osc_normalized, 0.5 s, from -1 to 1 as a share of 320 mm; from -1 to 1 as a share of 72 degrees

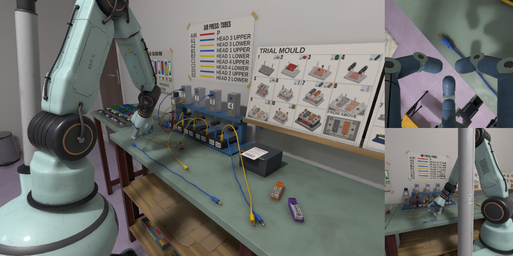R 288 274 79, 0 58 -81, 11 -81 -58, 19, tips 0 -18 133, 15 9 133, -15 9 133. Base. Camera -111 -610 438, 60 73 -34, 77 -64 -2

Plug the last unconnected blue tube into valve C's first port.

[-0.012, 0.062, -0.137, -0.010, 0.062, -0.070, 0.73, 0.000, 0.000, 0.000, 0.000, 0.000, 0.000, 0.000, 0.000, 0.000, 0.000, 0.000, 0.000]
